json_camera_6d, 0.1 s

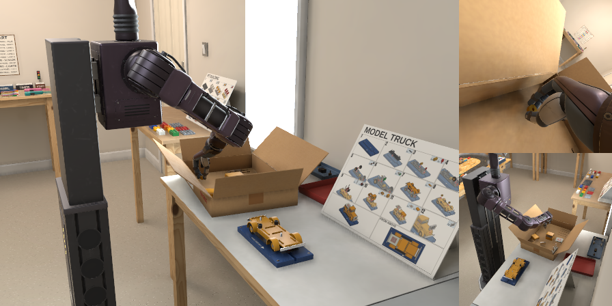R -101 82 1678, 2 96 28, -76 -17 63, 11, tips 13 26 105, 20 48 106, 5 50 105, -8 34 50, -18 33 45. Base. Camera 575, -1 -96 -28
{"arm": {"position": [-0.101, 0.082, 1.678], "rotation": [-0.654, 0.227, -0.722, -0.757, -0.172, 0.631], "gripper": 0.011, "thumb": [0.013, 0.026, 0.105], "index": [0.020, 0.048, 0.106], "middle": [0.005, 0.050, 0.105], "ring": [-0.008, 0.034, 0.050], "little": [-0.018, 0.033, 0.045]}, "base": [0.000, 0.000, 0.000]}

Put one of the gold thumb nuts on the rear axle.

{"arm": {"position": [-0.084, 0.069, 1.634], "rotation": [-0.595, 0.235, -0.769, -0.804, -0.154, 0.575], "gripper": 0.000, "thumb": [0.014, 0.036, 0.102], "index": [0.019, 0.044, 0.104], "middle": [0.005, 0.046, 0.104], "ring": [-0.008, 0.035, 0.049], "little": [-0.018, 0.033, 0.044]}, "base": [0.000, 0.000, 0.000]}
